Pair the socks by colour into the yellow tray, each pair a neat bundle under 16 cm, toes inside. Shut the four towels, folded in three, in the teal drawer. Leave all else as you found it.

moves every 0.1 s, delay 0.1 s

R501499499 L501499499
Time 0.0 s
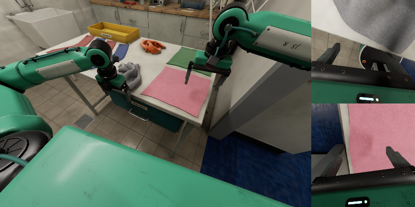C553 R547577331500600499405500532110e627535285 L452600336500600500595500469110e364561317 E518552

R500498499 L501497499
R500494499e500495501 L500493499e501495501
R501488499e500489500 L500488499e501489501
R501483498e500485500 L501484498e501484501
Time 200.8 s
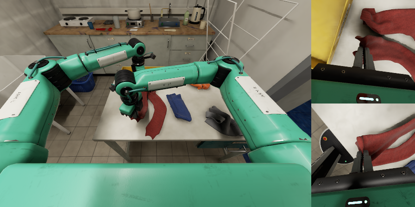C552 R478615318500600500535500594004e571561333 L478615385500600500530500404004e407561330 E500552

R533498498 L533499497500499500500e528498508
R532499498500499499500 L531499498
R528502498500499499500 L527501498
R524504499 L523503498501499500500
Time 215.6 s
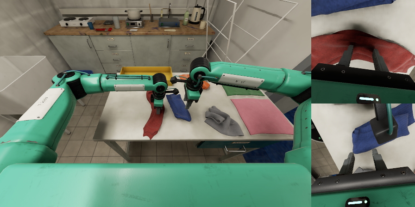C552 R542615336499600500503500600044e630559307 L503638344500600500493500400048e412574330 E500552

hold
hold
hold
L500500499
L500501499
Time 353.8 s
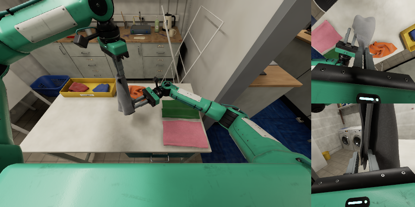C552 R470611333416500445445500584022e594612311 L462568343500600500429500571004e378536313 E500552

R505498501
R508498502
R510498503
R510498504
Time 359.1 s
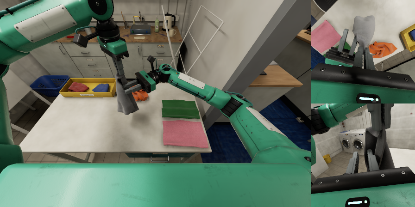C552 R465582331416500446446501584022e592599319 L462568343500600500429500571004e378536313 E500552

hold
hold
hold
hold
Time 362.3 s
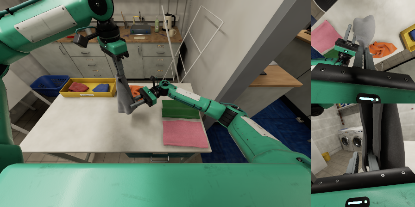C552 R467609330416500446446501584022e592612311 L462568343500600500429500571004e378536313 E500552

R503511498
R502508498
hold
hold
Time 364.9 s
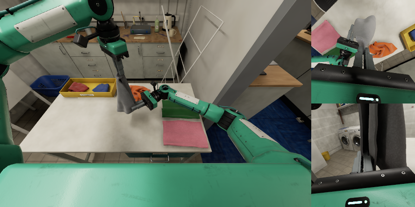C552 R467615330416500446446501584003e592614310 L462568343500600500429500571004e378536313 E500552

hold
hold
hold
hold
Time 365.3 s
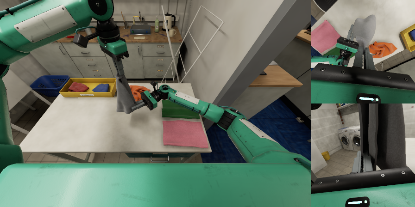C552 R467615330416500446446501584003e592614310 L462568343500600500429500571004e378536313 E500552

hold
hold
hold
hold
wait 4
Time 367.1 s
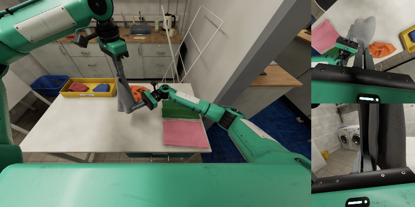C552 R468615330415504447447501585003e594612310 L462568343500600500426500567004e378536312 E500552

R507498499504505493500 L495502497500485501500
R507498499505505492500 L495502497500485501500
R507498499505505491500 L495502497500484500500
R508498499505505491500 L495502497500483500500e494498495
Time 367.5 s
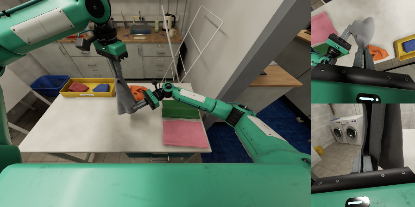C552 R471614330413518454454501589003e601605312 L459570342500600500412500548004e376536311 E500552

R507498499505505491500 L494502497500484500500
R507498499505505491500 L495502496501484500500
R508498499505505491500 L495502496500484500500
R508498500505505491500e510473507 L494502497500484500500
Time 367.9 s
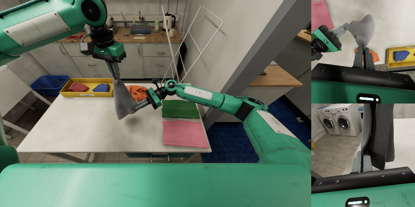C552 R474614330413533463461501592003e607595314 L456571341500600500403500524004e373536309 E500552

R507498500505505491500e509472507 L494502497500484500500
R506496499504505491500e507472507 L495502496500484501500
R506495497503504490500 L495503496500484501500
R506494497503504490500 L494504496500484500500
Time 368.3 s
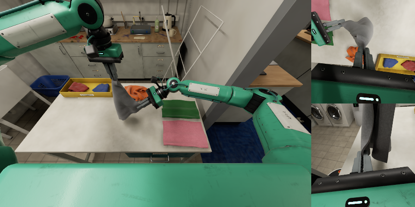C552 R476613330417547471467500595003e611582317 L454572340499600500400499500004e371536306 E500552

R505493497503504490500 L493504496500484500500
R505493496503504489500 L494504495500484500500
R505493496503504489500 L495504495500484500500e495499495
R505493497503504490500 L494504496500484500500
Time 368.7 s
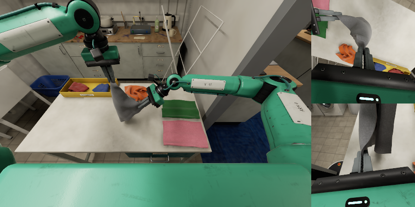C552 R479610329424561479473501596003e611568320 L451575339500600500403500475004e368536304 E500552

R505493497502504490500 L494504496501484500500
R505493496502504490500 L494504496500484500500
R505493496503504490500 L494504496500484500500
R506493497503504489500 L494504495500484500500
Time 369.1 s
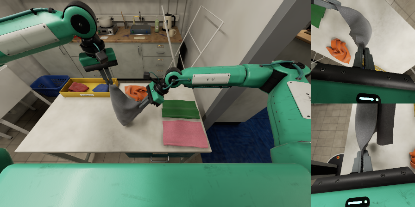C552 R481607328433573485480501598003e609555322 L448577337500600500412500452004e365537301 E500552

R506492496503503489500 L495504495500484501500
R505492497503504490500 L495504495500484501500
R505492497503504490500 L495504495500484500500e495499494
R505491496502503489500e487473502 L495504495500484500500
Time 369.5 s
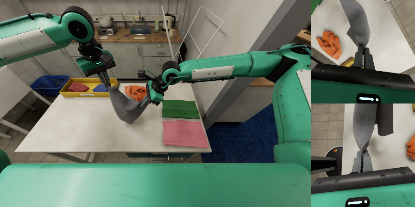C552 R483604327445583492485500599003e604543323 L445579336500600500427500432004e362537298 E500552

R505490496501503489500e484474502 L494504494500484500500
R504490497501503489500e485475501 L495505493500484500500
R504490497501503489500e483477501 L496505493500484500500
R504489496501503488500e482479501 L496505493500484500500
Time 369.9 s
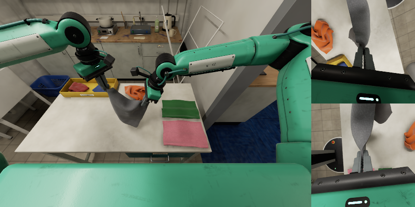C552 R485600326460592495489501599003e598531324 L443582333500600500446500416004e360538296 E500552

R504488497501503489500e482479500 L495505493500484500500
R504488497501503489500e482480499 L495505492500484500500
R504488497501503488500 L496505492501484500500
R504489496501503488500 L496505493501484501500
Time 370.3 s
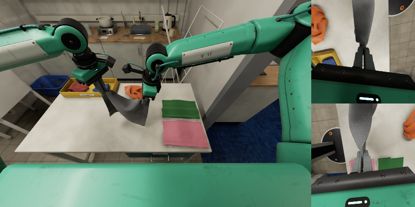C552 R486595325477597498494501600003e590522323 L440585330500600500468500405004e357539292 E500552

R504489496501503489500 L496505493500484500500
R504488497501503489500 L496505493500484500500
R505488497501503489500 L496505493500485500500
R504491497501503491500 L497504493500488500500
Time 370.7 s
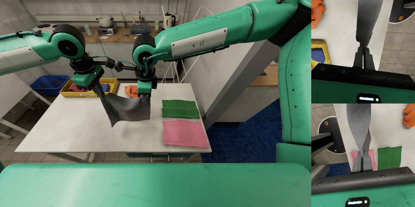C552 R488590324494600500498500600003e581514322 L438587328500600500492500400004e355540289 E500552

R503493497501502494500 L498502495500491500500
L500501497
R502498499500500499500
L502499499500499501500
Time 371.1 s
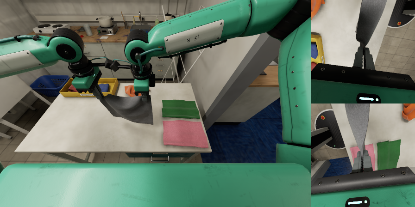C552 R488589324500600500500500600003e579511322 L437588327500600500500500400004e354541289 E500552

hold
L500499499500500500500
hold
hold
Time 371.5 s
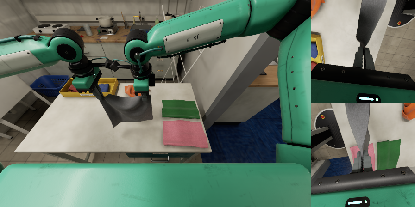C552 R488588324500600500500500600003e578511321 L437588327500600500500500400004e354541288 E500552

hold
hold
R502500499 L503499499
hold
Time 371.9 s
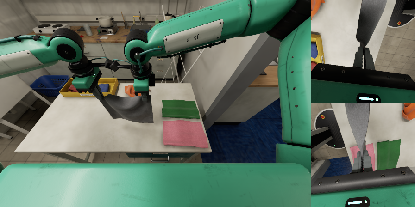C552 R488589324500600500500500600003e579511321 L438589327500600500500500400004e355541289 E500552

R502499499
hold
hold
hold
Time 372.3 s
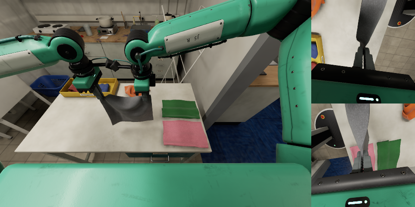C552 R488589324500600500500500600003e579511321 L438588327500600500500500400004e355541289 E500552

hold
hold
hold
hold
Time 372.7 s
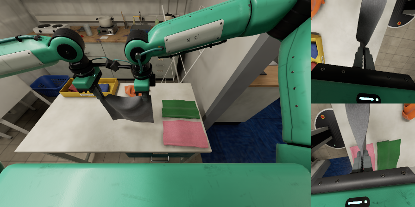C552 R488589324500600500500500600003e579511321 L438588327500600500500500400004e355541289 E500552

hold
hold
hold
hold
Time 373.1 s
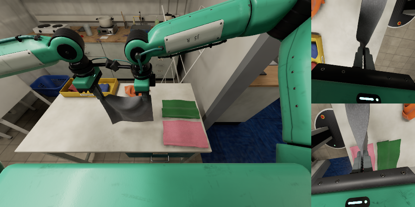C552 R488589324500600500500500600003e579511321 L438589327500600500500500400004e355541289 E500552

hold
hold
hold
hold
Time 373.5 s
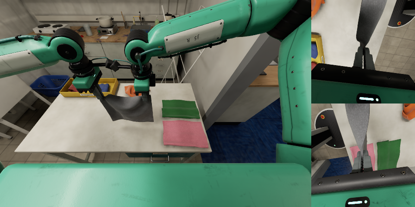C552 R488589324500600500500500600003e579511321 L438588327500600500500500400004e355541289 E500552

hold
hold
hold
hold
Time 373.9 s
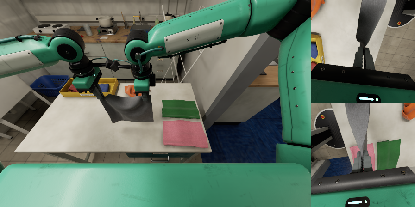C552 R488589324500600500500500600003e579511321 L438588327500600500500500400004e355541289 E500552

hold
hold
hold
hold
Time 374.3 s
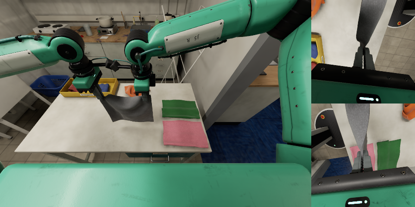C552 R488589324500600500500500600003e579511321 L438588327500600500500500400004e355541289 E500552

hold
hold
hold
hold
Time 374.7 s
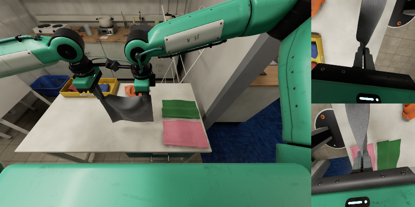C552 R488589324500600500500500600003e579511321 L438588327500600500500500400004e355541289 E500552

hold
R501501498499500500500 L501500498498500500500
R501502498497500500500 L500501497497500500500
R502504498495501500500 L499503496495499500500
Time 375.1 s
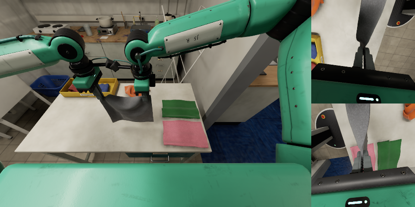C552 R488589324500600498499502600003e579512322 L437589327500600498500498400004e355541289 E500552

R502505497494501500500 L498505496493499500500
R501505497493500500500 L498505496493500500500
R501505497492500500500 L498504495493500500500
R502506497493500500500 L498505495493500500500e501500502
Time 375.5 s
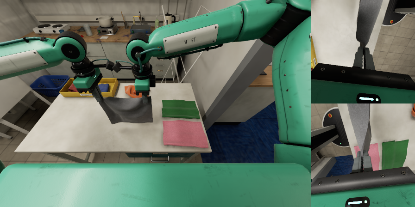C552 R489592323500599487500513599003e579517324 L436591325500599487501487401004e355542290 E500552

R502505497493500500500 L498505495493500500500
R501505497493500500500 L498504495493500500500
R501505497493500500500 L498505495493500500500
R501505497493500500500 L498505495493500500500
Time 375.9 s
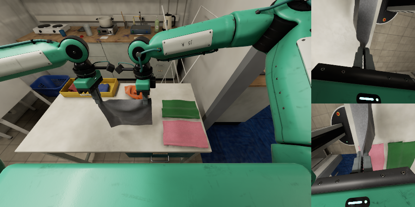C552 R489595322500597477500523597003e579522326 L435594323500597477500477403004e355543290 E500552

R501505497493500500500 L498504495493500500500
R502505497493500500500 L498504496493500500500
R502504497493500500500 L498505495493500500500
R501503498494500500500 L499504496494500500500
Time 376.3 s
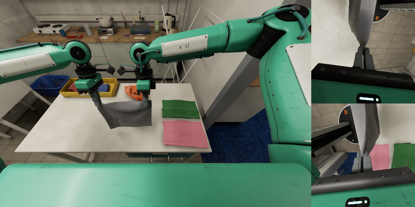C552 R489597321500594466500534594003e579527328 L433597322501594466500466406004e355545291 E500552

R501502498496500500500 L500502497496500500500
R501501498 L500500498498500501500
hold
hold
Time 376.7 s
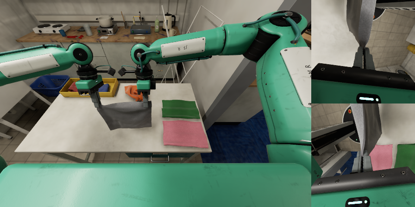C552 R489598321500593463500537593003e579529328 L433598321500593463501463407004e356546291 E500552

hold
hold
hold
hold
hold
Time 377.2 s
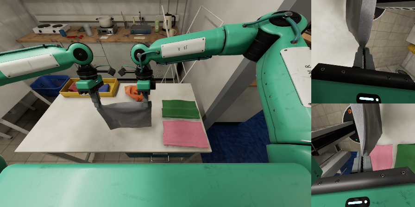C552 R489598321500593463500537593003e579529328 L433598321500593463501463407004e356546291 E500552

R502502497499500500500 L501502499499500500500
R502505495498500500500 L501506499498500500500
R502508493497500501500e500507502 L501511499497501500500
R502511491497500501500e500507502 L501514499497501500500
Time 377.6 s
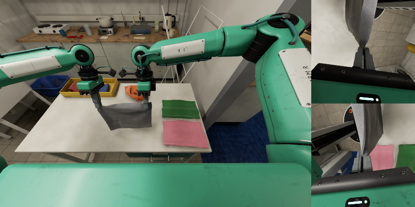C552 R489600320500592461500539592003e580531329 L433601322500592460500460408004e356547292 E500552

R502512490497500500500 L500515498497500500500
R501512490497500500500 L500514496
R501511489 L501512493499500500500
R502511488 L501512490
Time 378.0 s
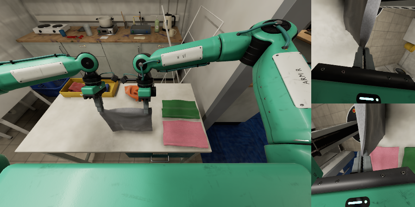C552 R489606315500590457500543590003e579534330 L432608320500591458500458409004e356550293 E500552

R502512488 L501512489
R501512488 L501512489
R501512489 L501512488
R501512489 L500511488e498502497
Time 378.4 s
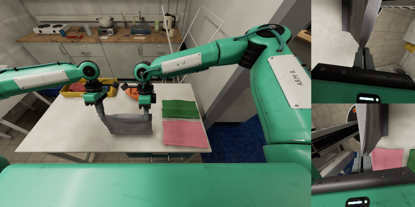C552 R489612311500590457500543590003e579537330 L432614316500591457500457409004e355553291 E500552

R502512489 L501511489
R502511489 L501511489
R502512488 L501512489
R501512488 L501512488
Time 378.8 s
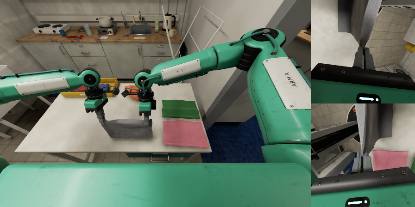C552 R489617306500590457500543590003e578540331 L432619311500590457500457410004e353554290 E500552

R501512489 L501512488
R501512488 L501511489
R501512488 L501512489
R502512489 L500512489
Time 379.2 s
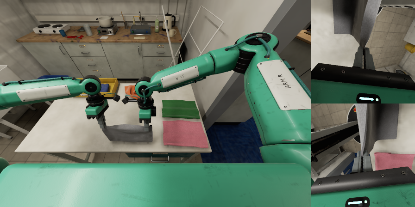C552 R489623301500590457500543590003e577542332 L433625306500590457500457410004e353557288 E500552

R501512489e494503501 L500512489
R501512490e494503501 L501512490
R501512494e496507501 L501512494
R502513499e499511502 L501513498e501503504
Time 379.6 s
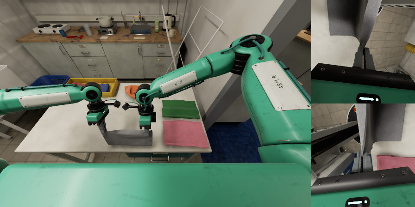C552 R489629298500590457500543590003e575544332 L432630303500591458500458409004e352559287 E500552

R502513504 L501512503
R501512508 L501511508
R501511510 L501511510
R501510511 L501510510
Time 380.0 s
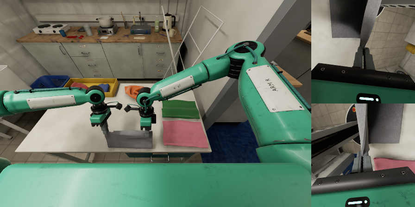C552 R489635301500590457500543590003e574549333 L432637306500590457500457410004e354561289 E500552

R501510511 L501509510
R501510511 L501509510
R501510511 L501509510
R501510511 L501510510
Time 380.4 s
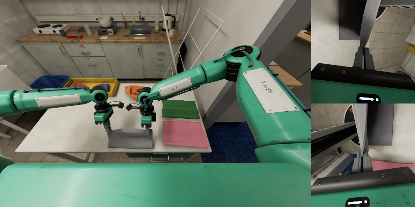C552 R489640307500590457500543590003e574552333 L432641311500590457500457410004e356563292 E500552

R501511511 L501510511
R501511511 L501509511
R501510511 L501509510
R501510510 L501510509
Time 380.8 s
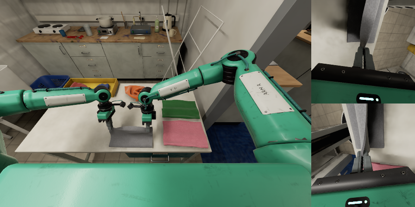C552 R489645312500590457500543590003e574556333 L432646316500590457500457410004e358566295 E500552

R501510510 L501510509
R500510511 L501509509e506501508
R500510511 L501509509
R501511511 L502509509
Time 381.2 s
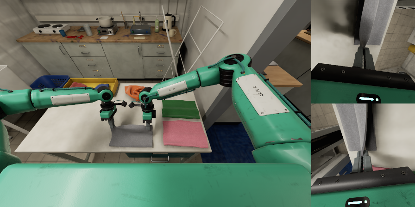C552 R489650317500590457500543590003e573559333 L432650321500590457499457410004e360566298 E500552

R501511511 L502510508
R501510510 L501510508
R501511510 L500510508
R501511511 L501510508
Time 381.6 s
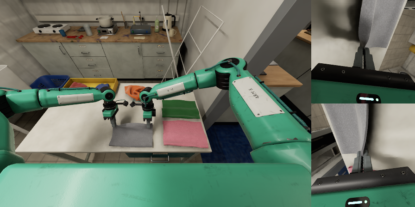C552 R489655322500590457500543590003e571563333 L432655325500590457500457410004e363569300 E500552

R501510511 L501509508
R501510511 L501509508
R501511511 L501510508
R501510510 L501509508
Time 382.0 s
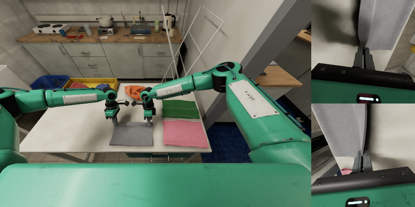C552 R489660328500590457500543590003e570567333 L432660329500590457500457410004e365571303 E500552

R501508508 L501507506
R501506505 L501505504
R501502502 L501502502
hold
